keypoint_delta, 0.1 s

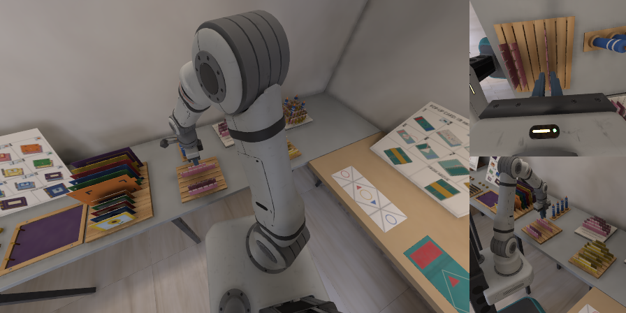R -175 570 409, 0 100 0, -35 0 94, 10. Camera 1482, 0 79 61, 100 0 0

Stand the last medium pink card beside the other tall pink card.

R500508500498500504501500496
